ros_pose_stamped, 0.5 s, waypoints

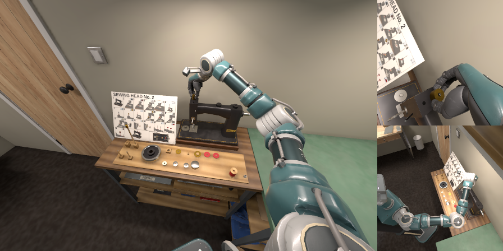R 685 -274 300, -1 -1 -100, 99 10 -1, 19, tips 14 28 124, 25 61 125, 6 63 125, -10 40 60, -21 40 54. Base. Head -21 44. Camera 132 -34 653, 67 -25 -69, -35 -94 0
pose: {position: {x: 0.6852, y: -0.2742, z: 0.2996}, orientation: {x: -0.669, y: -0.743, z: 0.004, w: 0.001}}
gripper: {position: 0.0190}
thumb: {thumb_x: 0.0145, thumb_y: 0.0281, thumb_z: 0.1238}
index: {index_x: 0.0246, index_y: 0.0609, index_z: 0.1253}
middle: {middle_x: 0.0061, middle_y: 0.0634, middle_z: 0.1254}
ring: {ring_x: -0.0097, ring_y: 0.0400, ring_z: 0.0598}
little: {little_x: -0.0210, little_y: 0.0397, little_z: 0.0540}
base: {forward: 0.0000, left: 0.0000, turn_left: 0.000}
head: {pan: -0.360, tilt: 0.762}

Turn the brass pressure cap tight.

pose: {position: {x: 0.6859, y: -0.2750, z: 0.2994}, orientation: {x: -0.935, y: -0.354, z: 0.001, w: 0.001}}
gripper: {position: 0.0048}
thumb: {thumb_x: 0.0159, thumb_y: 0.0371, thumb_z: 0.1218}
index: {index_x: 0.0231, index_y: 0.0558, index_z: 0.1236}
middle: {middle_x: 0.0056, middle_y: 0.0568, middle_z: 0.1233}
ring: {ring_x: -0.0097, ring_y: 0.0411, ring_z: 0.0570}
little: {little_x: -0.0210, little_y: 0.0404, little_z: 0.0516}
base: {forward: -0.0001, left: 0.0000, turn_left: -0.001}
